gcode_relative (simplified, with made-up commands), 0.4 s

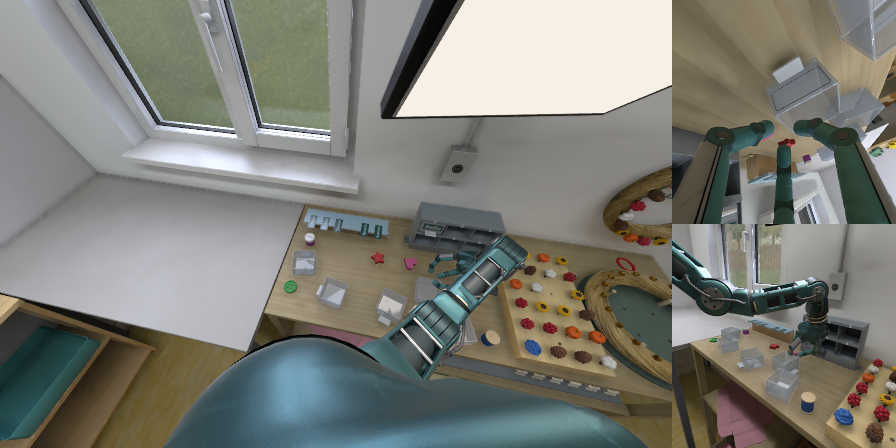R 311 -444 73, 30 47 -83, -2 88 48, 28, tips 0 -22 152, 19 11 152, -19 11 152. Base. Camera 101 -26 765, 59 -21 -78, -33 -94 0

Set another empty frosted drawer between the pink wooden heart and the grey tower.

G91 G1 X4.9 Y7.5 Z-21.7 A0.0 B0.0 C0.0 S28.5
